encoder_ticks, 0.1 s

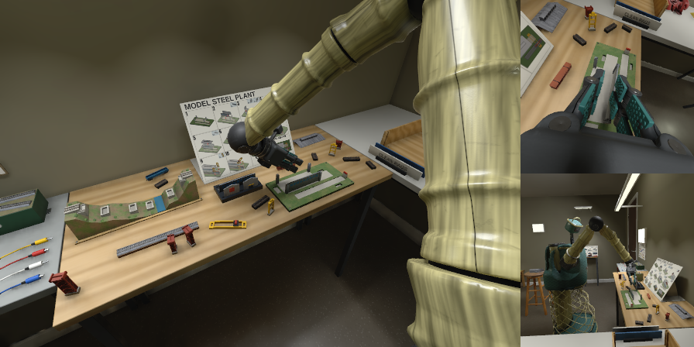R joints 139 24 22 114 90 82 147, 697 -382 114, 9 -77 -63, -99 -12 0, 21. Torso joints 533. Base. Head -22 38. Camera 130 -33 575, 73 -30 -61, -38 -93 0
3626,2322,2293,3346,3072,2980,3721,21,533,0,0,2048,1797,2476

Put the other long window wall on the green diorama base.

3608,2283,2329,3310,3112,2997,3716,22,533,0,0,2048,1797,2476
